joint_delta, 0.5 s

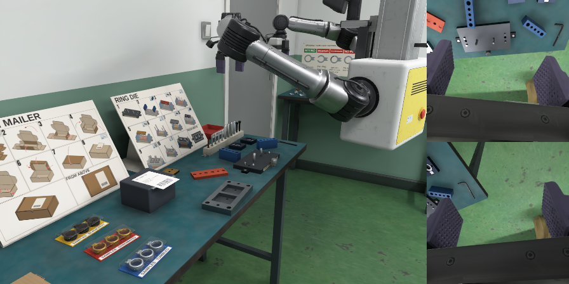R joints 123 25 -108 69 119 -98 42, 599 -173 1155, 0 0 -100, 0 -100 0, 94. L joints 129 44 -109 93 118 -98 47, 512 255 1143, 0 0 -100, 0 -100 0, 94. Torso joints 222. Base. Camera -420 1217 1271, 70 -65 -31, -68 -73 0

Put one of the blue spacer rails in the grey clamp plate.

R500499500500500500501500 L500502500501500500500500 B499501501
